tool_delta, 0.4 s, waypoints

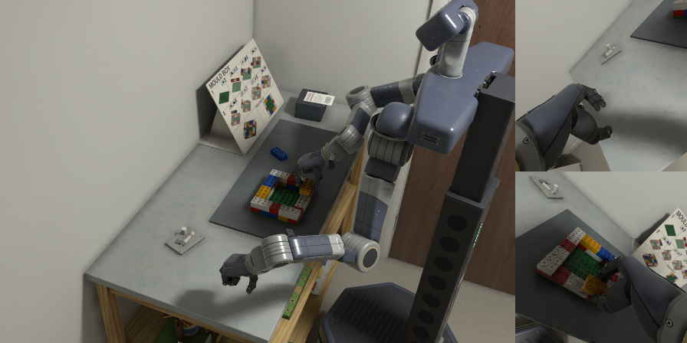R 196 1187 1448, 0 100 0, -92 0 39, 26, tips 15 26 124, 24 67 125, 6 67 125, -10 42 56, -22 42 51. L -12 1191 1024, 0 100 -1, 83 0 -56, 39, tips 15 -19 124, 24 -73 125, 7 -73 125, -10 -40 66, -21 -39 59. Base. Camera 1269, 2 62 79, 100 -3 0

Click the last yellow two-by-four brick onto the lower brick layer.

R501502516500500500485t503528489i498485495m499487495r500500500l500500500 L500500500500500500501t500500500i500500500m500500500r500500500l500500500
